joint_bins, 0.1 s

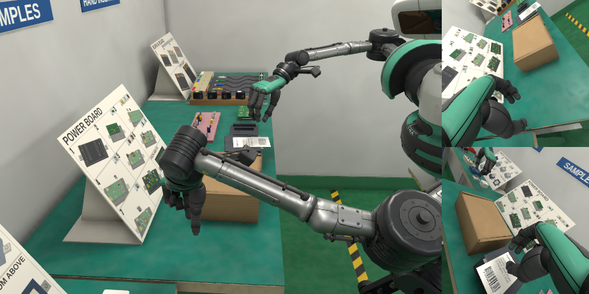R joints 32 96 -23 124 111 -33 -20, 482 -247 161, 23 22 -95, 70 64 32, 20, tips 15 30 124, 24 64 125, 6 65 125, -10 40 66, -21 39 60. L joints 79 42 -45 66 94 -90 -56, 607 252 134, -1 0 -100, -26 96 0, 36, tips 15 -21 124, 23 -72 125, 7 -73 125, -10 -40 66, -21 -39 60. Torso joints 205. Base. Camera 484 860 571, 10 -90 -42, -99 -10 -3

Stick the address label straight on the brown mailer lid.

128 129 128 128 129 129 128 53 128 128 128 128 128 128 128 128 128 128 128 128 128 128 128 128 128 128 129 128 128 128 96 128 128 128 128 128 128 128 128 128 128 128 128 128 128 128 128 122 128 122
